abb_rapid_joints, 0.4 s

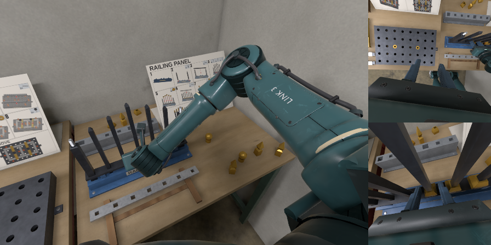R joints 93 17 -130 105 -152 65 120, 522 -68 84, 73 1 -68, 1 -100 0, 43. L joints 147 69 -119 125 -74 85 43, 387 273 375, 33 -6 -94, -17 -99 0, 45. Torso joints 414. Base. Head -27 41. Camera 105 -38 570, 67 -34 -66, -45 -89 0
T_ROB_R: MoveAbsJ [93.1,17.0,-129.5,105.5,-152.3,65.1,119.9], vmax, fine, tool0;
T_ROB_R: g_MoveTo 42.6;
T_ROB_L: MoveAbsJ [146.9,68.5,-119.3,124.9,-74.0,85.1,43.3], vmax, fine, tool0;
T_ROB_L: g_MoveTo 45.1;
Set_torso [413.9];
Set_base [0.0,0.0,0.0];
Set_head [-26.5,41.2];

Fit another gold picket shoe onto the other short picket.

T_ROB_R: MoveAbsJ [97.5,18.5,-128.4,112.3,-149.3,68.5,120.0], vmax, fine, tool0;
T_ROB_L: MoveAbsJ [146.9,68.6,-119.3,125.0,-74.0,85.1,43.2], vmax, fine, tool0;
Set_base [0.0,0.1,0.0];
